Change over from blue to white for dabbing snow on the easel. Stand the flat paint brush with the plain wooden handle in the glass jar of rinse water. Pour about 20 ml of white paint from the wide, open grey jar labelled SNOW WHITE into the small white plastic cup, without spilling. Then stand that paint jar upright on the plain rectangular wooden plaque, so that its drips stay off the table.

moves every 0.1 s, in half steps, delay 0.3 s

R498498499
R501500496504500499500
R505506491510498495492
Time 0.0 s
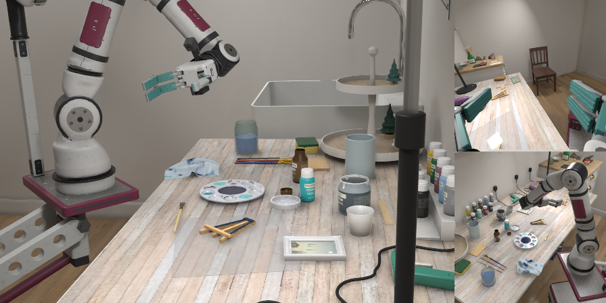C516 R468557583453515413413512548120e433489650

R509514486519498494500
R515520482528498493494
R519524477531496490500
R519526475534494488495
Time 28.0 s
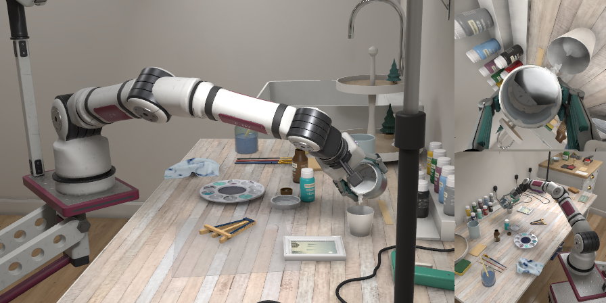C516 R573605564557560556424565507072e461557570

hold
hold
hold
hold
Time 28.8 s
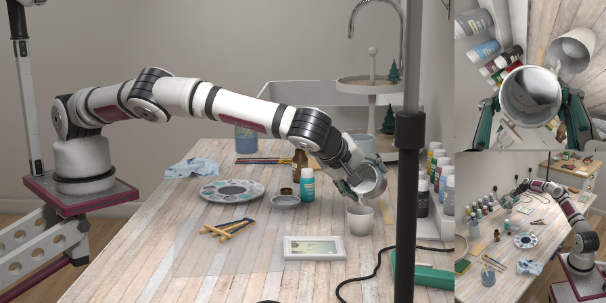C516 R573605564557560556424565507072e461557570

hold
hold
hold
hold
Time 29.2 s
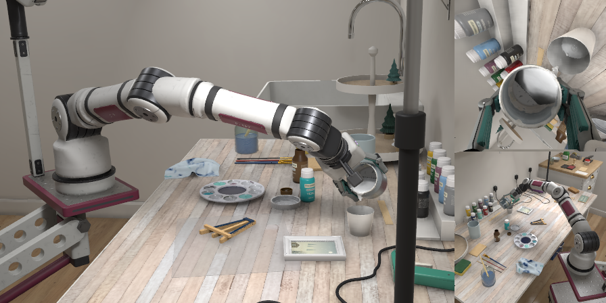C516 R573605564557560556424565507072e461557570

hold
hold
R497496501495500502500
R497498501487500506500
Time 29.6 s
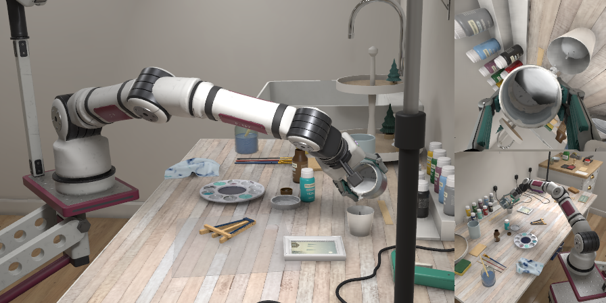C516 R573605564557560556424565507072e461557570

R499498504480500510500
R497498501476500513500
R498498499476500513500
R498498499479500512500
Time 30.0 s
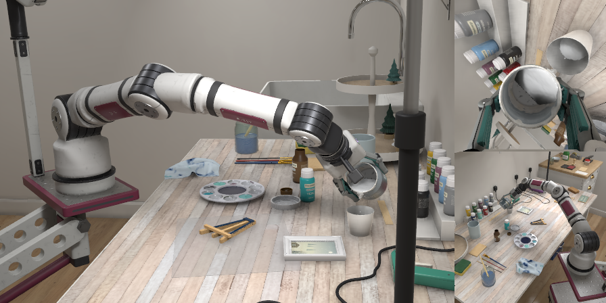C516 R573606565554566552422562503072e461556571

R498498499483500507500
R496496499488500504500
hold
R497496501497500501500
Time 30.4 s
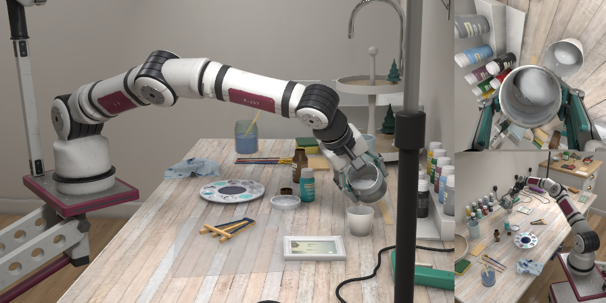C516 R573607565548578540417555493072e464550576

hold
hold
hold
hold
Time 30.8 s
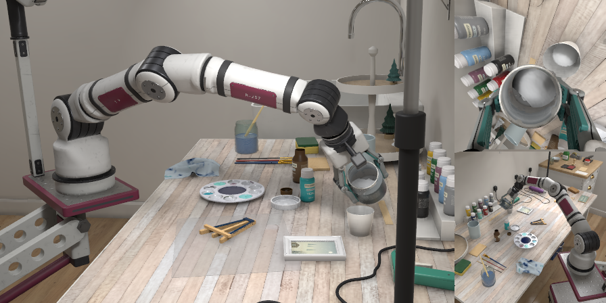C516 R573607565547580537416553491072e465548578

hold
hold
hold
hold
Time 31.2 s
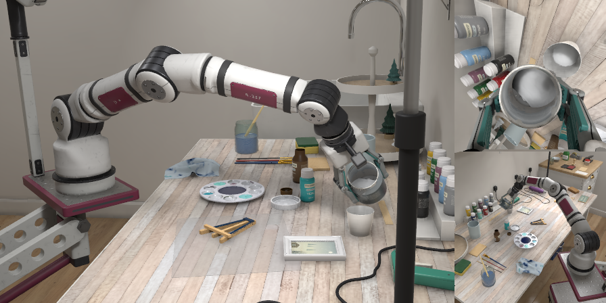C516 R573607565547580537416553491072e465548578

hold
hold
hold
hold
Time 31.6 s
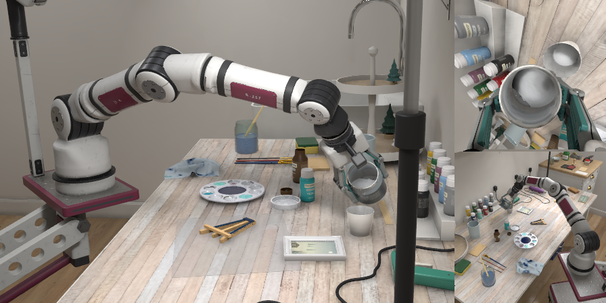C516 R573607565547580537416553491072e465548578

hold
hold
hold
hold
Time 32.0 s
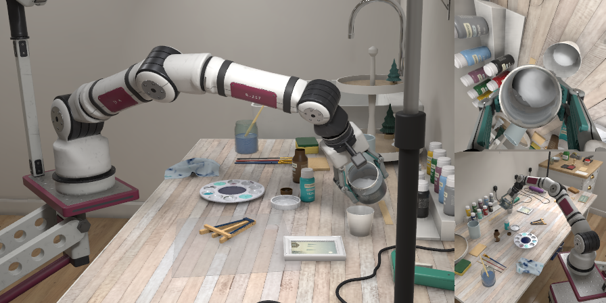C516 R573607565547580537416553491072e465548578

hold
hold
hold
hold
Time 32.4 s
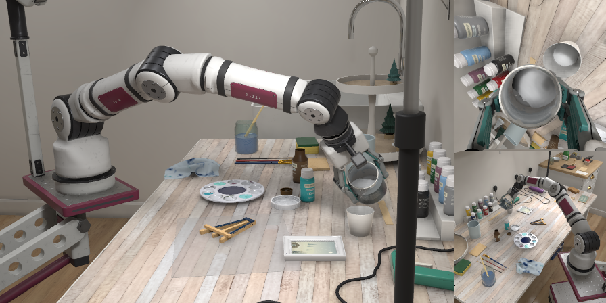C516 R573607565547580537416553491072e465548578

hold
hold
hold
hold
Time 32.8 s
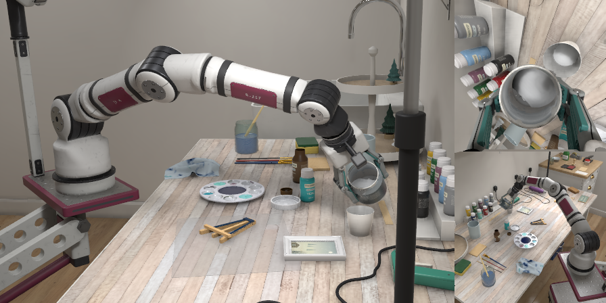C516 R573607565547580537416553491072e465548578

hold
hold
hold
hold
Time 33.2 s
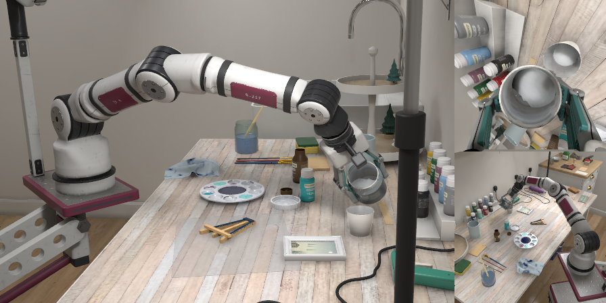C516 R573607565547580537416553491072e465548578

hold
hold
hold
hold
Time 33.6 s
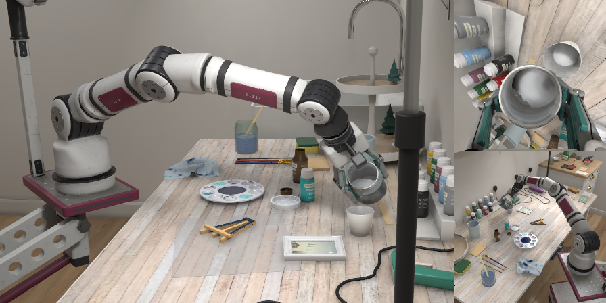C516 R573607565547580537416553491072e465548578

hold
hold
hold
hold
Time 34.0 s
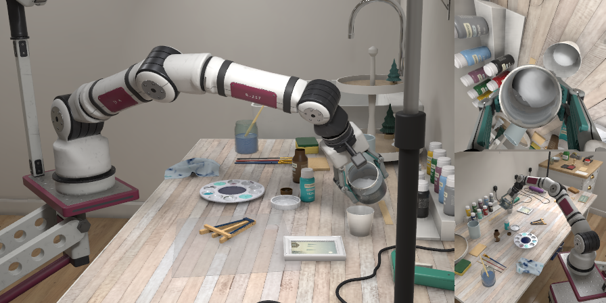C516 R573607565547580537416553491072e465548578

hold
hold
hold
hold
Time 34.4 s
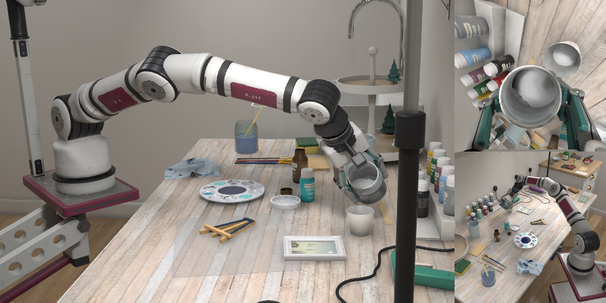C516 R573607565547580537416553491072e465548578

hold
hold
hold
hold
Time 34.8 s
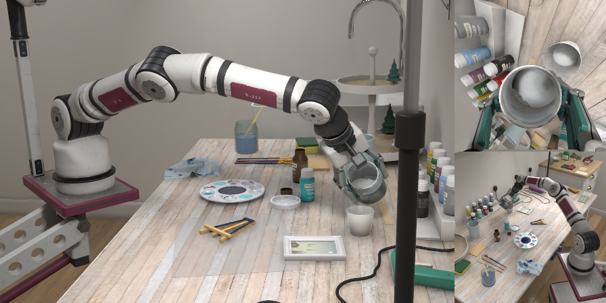C516 R573607565547580537416553491072e465548578

hold
hold
R498490499495500502500
R496484499487500506500
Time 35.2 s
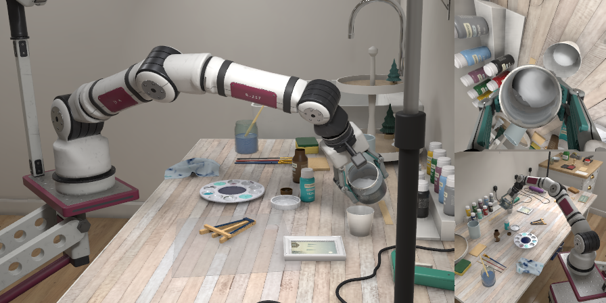C516 R573607565547580537416553491072e465548578

R496478499480500510500
R497476497474500514500
R496474499471500515500
R496470499469500517500
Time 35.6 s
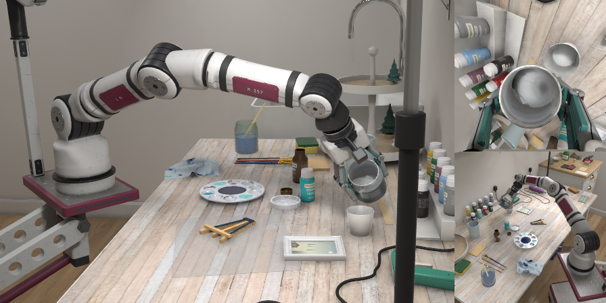C516 R573606564544584532414550488072e466546580

R497470497467500516500
R497468501467498516500
R494466511467496516500
R493462525468494514500
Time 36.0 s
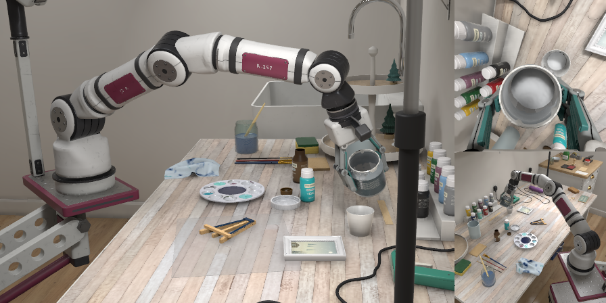C516 R572602564533593512409535478072e470541588

R492460548468488512500
R491456569471482511500
R489456585476478509500
R489460593481476506500
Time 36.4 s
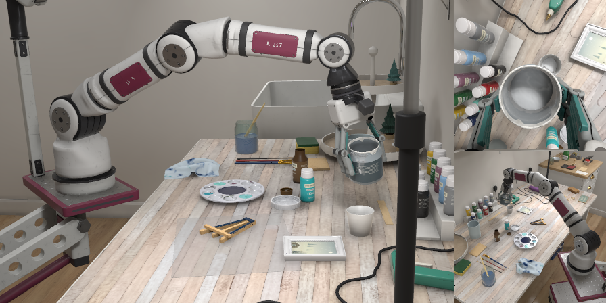C516 R572596567523597490407519468072e475535599

R487464597485476505500
R487468604488474504500
R487474604492474504500e481464538
R489478604495474502500
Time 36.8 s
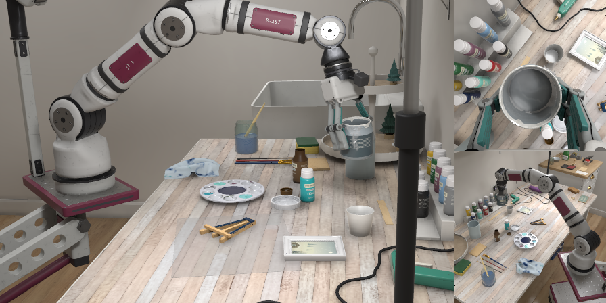C516 R570588586520595477413506451072e472522613

R489484604497472503500
R488490606499472502500
R489494604500474500500
R490494607500474500500
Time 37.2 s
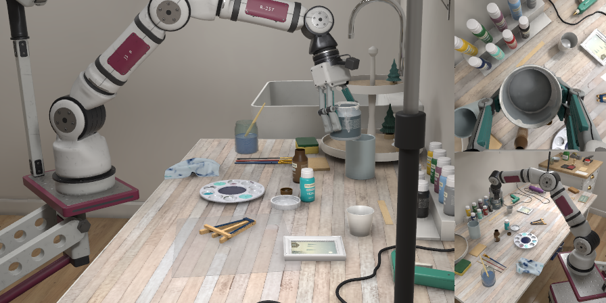C516 R568584609523594475425501434072e468513622

R489496604500474500500
R489496604502474501500
R487502605502472501500
R489508604500472500500
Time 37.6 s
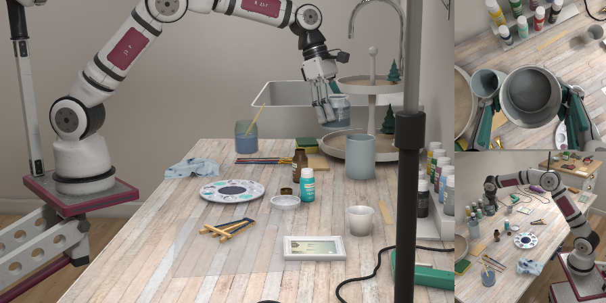C516 R566583632527594479440500420072e465509630

R490514602500474500500
R488522600502474501500
R490532596503476499500
R492540584501478498500
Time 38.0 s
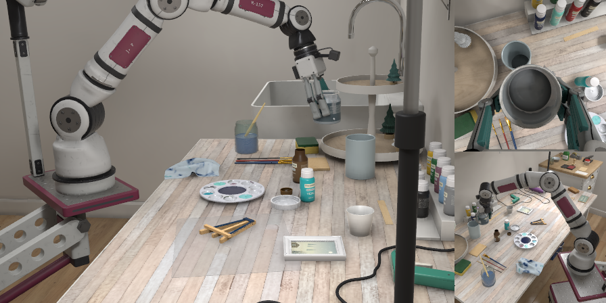C516 R564585655531594485458500409072e464507636

R494548566500482500500
R495552545500488500500
R498558529500492500500
R499560516
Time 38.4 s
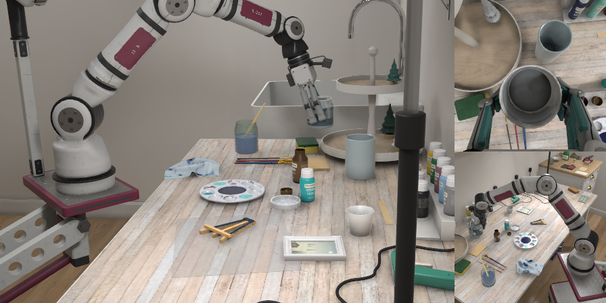C516 R562594675533594491474500403072e467509643

R501560504
R502554501
R501542498
R499526497
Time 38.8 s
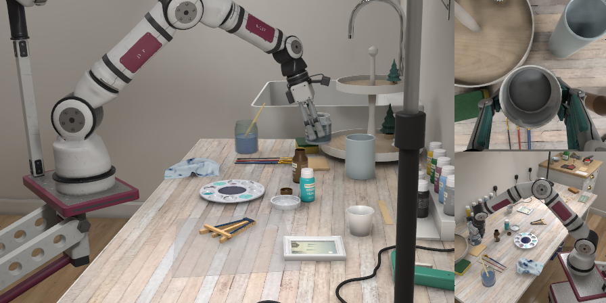C516 R562608681533594492479500402072e471514646

R498508499
hold
R498494499500498500500
hold
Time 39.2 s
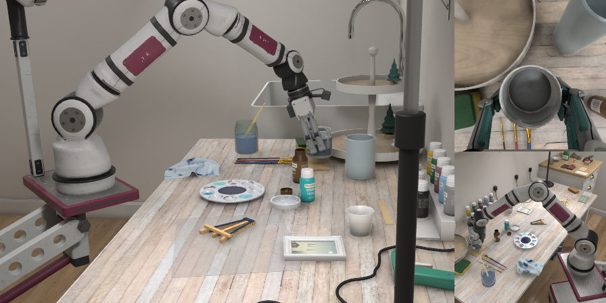C516 R563617681533594493479500402072e475518647

hold
hold
hold
hold
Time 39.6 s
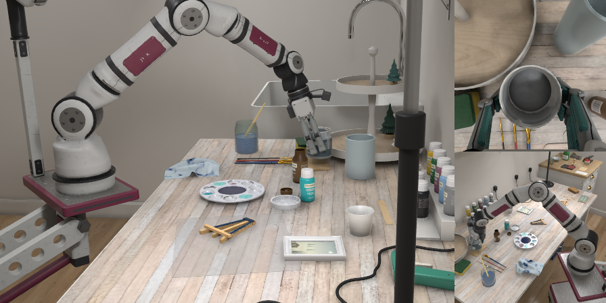C516 R563617681533594493480500402072e475518647

hold
hold
hold
R496498501
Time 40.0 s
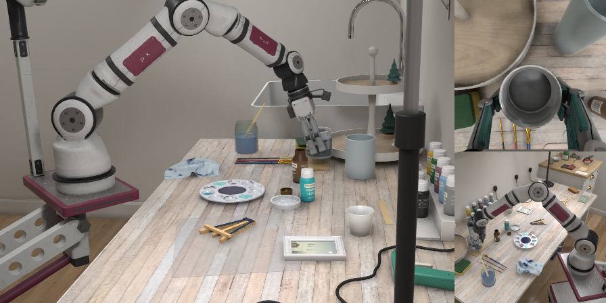C516 R563617681533594493480500402072e475518647

R492502499
R490502499
R490502499
R492504499
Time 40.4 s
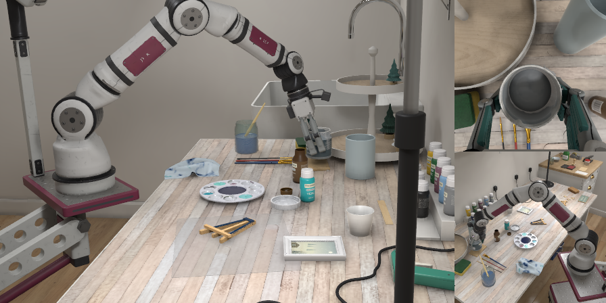C516 R562617681533594493480500402072e475518647

R492504497
R494504498
R496504499
R498504499
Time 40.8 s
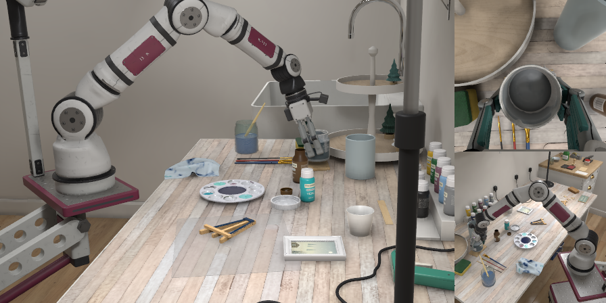C516 R561619681533594493480500402072e474518647

R498504499
R497504501
R497504501
R498494499
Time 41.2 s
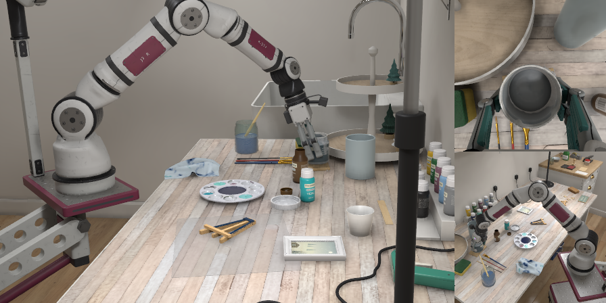C516 R560621680533594493480500402072e475518647

hold
hold
hold
hold
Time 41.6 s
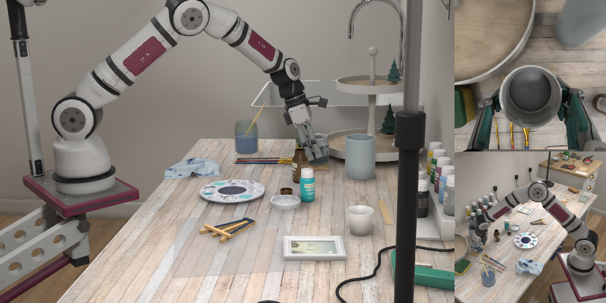C516 R560622680533594493480500402072e475519648

hold
R498496499500500500522
hold
hold
